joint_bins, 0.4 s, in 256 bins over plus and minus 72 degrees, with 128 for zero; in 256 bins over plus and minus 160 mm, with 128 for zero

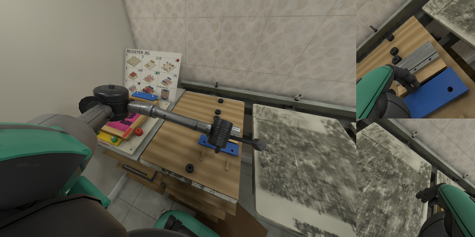R joints 11 42 17 127 43 -94 14, 443 -333 955, 2 -2 -100, 100 -1 2, 96, tips 15 -12 123, 21 106 124, 4 106 125, -13 107 122, -28 104 102. L joints 81 39 -94 121 33 -87 93, 444 79 841, 1 0 -100, -99 -12 -1, 60, tips 15 -9 125, 24 -84 126, 6 -84 126, -10 -40 66, -22 -40 59. Torso joints 230. Base. Head 30 38. Camera 119 71 1286, 60 38 -71, 50 -87 -5

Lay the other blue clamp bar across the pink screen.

128 128 128 128 128 128 128 255 128 128 128 128 128 128 128 128 128 128 128 128 128 128 128 127 128 128 129 127 128 129 158 128 128 128 128 128 128 128 128 128 128 128 128 128 128 128 128 128 128 128 128 128
